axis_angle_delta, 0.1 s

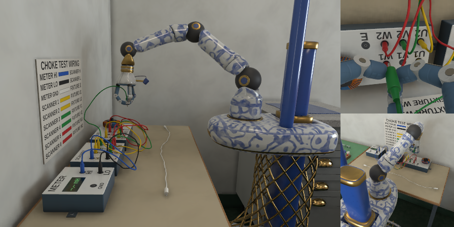R 610 -48 991, 5 14 -99, 51 85 14, 5, tips 0 -21 132, 6 2 133, -4 -1 133. Base. Camera 443 1138 1210, -4 -98 -21, -100 3 3

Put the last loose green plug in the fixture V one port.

position: 4.4 2.4 -1.1; rotation: 0.35 -0.59 0.73 3.7; gripper: 0.6; thumb: 0.0 0.9 -0.5; index: -1.5 -0.7 -1.1; middle: 1.5 -0.6 -1.2
base: 0.0 0.0 0.0
